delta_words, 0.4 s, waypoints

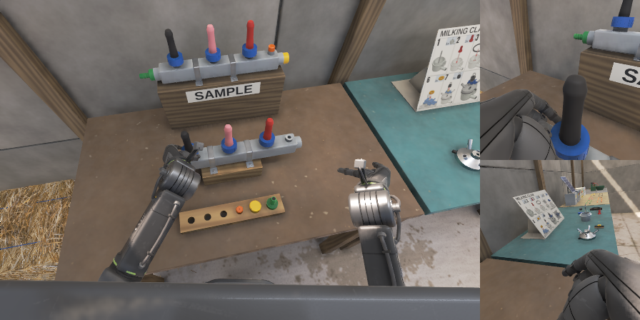R 316 525 306, -15 67 73, 98 0 19, 60, tips 13 -11 103, 13 88 104, 5 37 62, -9 34 55, -18 32 51. L -154 564 381, 32 75 58, 88 0 -48, 33, tips 13 -8 104, 13 -71 105, 5 -36 63, -8 -34 55, -18 -33 50. Base. Head 1 58. Camera 710, 0 85 53, 100 0 0

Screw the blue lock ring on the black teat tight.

R right 0 close 1t500500500i500501500m500499500r500500500l500500500 L right 2 down 1 away 3 close 7t500494500i500502500m500500499r500500500l501500500 B500500500
